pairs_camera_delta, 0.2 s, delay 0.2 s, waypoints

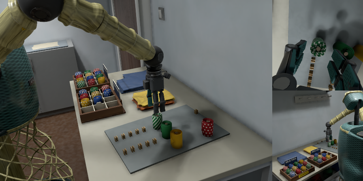R 90 68 1065, 9 91 40, 30 36 -88, 62. Base. Camera 630, -9 -91 -41

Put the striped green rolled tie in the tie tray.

position x=+3 y=+5 z=+1 rotation rx=+0.3 ry=+0.6 rz=+0.0 | base forward=+1 left=+0 turn_left=+0.0
